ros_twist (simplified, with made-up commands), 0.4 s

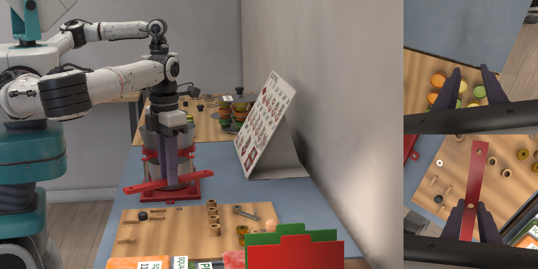R 368 -325 137, 0 -1 -100, 26 -97 1, 26. L 491 408 178, 1 0 -100, -98 -22 -1, 40. Base. Camera 150 -1562 571, 23 94 -26, 97 -25 -4

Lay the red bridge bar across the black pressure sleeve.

right_twist: {linear: {x: 0.043, y: 0.231, z: 0.152}, angular: {x: 0.00, y: 0.01, z: 0.84}}
right_gripper: {position: 0.000}
left_twist: {linear: {x: 0.000, y: 0.000, z: 0.000}, angular: {x: 0.00, y: 0.00, z: 0.00}}
left_gripper: {position: 0.040}
cmd_vel: {linear: {x: 0.000, y: 0.000}, angular: {z: 0.000}}
